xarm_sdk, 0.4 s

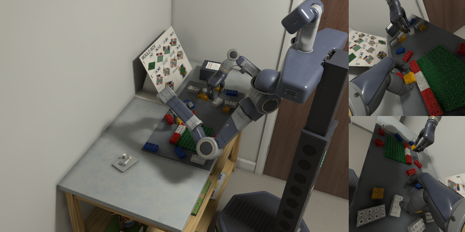R 448 -110 76, 0 1 -100, 29 96 1, 39, tips 15 20 125, 24 73 126, 6 74 125, -10 40 66, -22 39 59. L 494 187 88, 0 1 -100, -21 98 1, 26, tips 15 -26 124, 24 -67 126, 6 -67 125, -10 -41 57, -21 -41 52. Base. Camera -300 1441 1269, 43 -66 -62, -83 -56 3
right.set_servo_cartesian([448.5, -109.6, 76.4, 179.5, 0.0, 163.0])
right.set_gripper_position(343)
right.move_thumb(15.1, 19.9, 124.6)
right.move_index(24.2, 73.3, 125.7)
right.move_middle(6.5, 74.0, 125.4)
right.move_ring(-9.6, 40.0, 66.0)
right.move_little(-21.6, 39.3, 59.1)
left.set_servo_cartesian([493.6, 187.4, 88.0, 179.7, 0.4, -168.0])
left.set_gripper_position(230)
left.move_thumb(15.2, -26.0, 124.4)
left.move_index(23.6, -67.1, 125.5)
left.move_middle(6.4, -66.9, 125.1)
left.move_ring(-9.9, -40.6, 57.5)
left.move_little(-21.3, -40.6, 52.1)
base.move(0.0, 0.0, 0.0)

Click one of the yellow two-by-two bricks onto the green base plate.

right.set_servo_cartesian([437.5, -178.6, 76.4, 179.8, 0.1, 180.0])
right.set_gripper_position(340)
right.move_thumb(15.5, 19.9, 124.2)
right.move_index(24.2, 73.4, 125.7)
right.move_middle(7.1, 74.0, 125.6)
right.move_ring(-9.6, 40.0, 65.5)
right.move_little(-21.4, 39.3, 59.2)
left.set_servo_cartesian([460.7, 113.8, 78.4, 180.2, 0.2, -168.5])
left.set_gripper_position(100)
left.move_thumb(17.1, -48.0, 117.4)
left.move_index(22.6, -56.2, 122.6)
left.move_middle(5.5, -55.8, 121.3)
left.move_ring(-9.7, -41.9, 56.0)
left.move_little(-20.9, -40.7, 51.9)
